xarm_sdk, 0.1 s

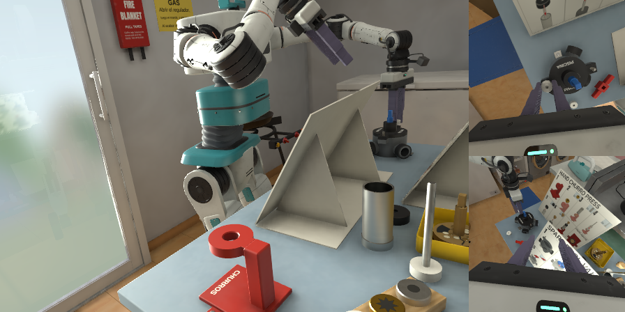R 415 -106 333, 54 33 -78, 53 -85 0, 64. L 545 191 96, 0 0 -100, -44 -90 0, 27. Base. Camera 564 -1017 386, -46 84 -31, 89 44 -12
right.set_servo_cartesian([415.4, -105.6, 333.4, 179.8, -39.1, 31.9])
right.set_gripper_position(425)
left.set_servo_cartesian([545.5, 191.3, 96.0, -179.9, 0.0, -26.2])
left.set_gripper_position(181)
base.move(0.0, 0.0, 0.0)

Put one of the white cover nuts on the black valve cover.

right.set_servo_cartesian([415.2, -105.5, 333.4, 179.8, -39.1, 31.9])
left.set_servo_cartesian([545.7, 191.0, 96.2, -179.9, 0.0, -51.7])
left.set_gripper_position(146)
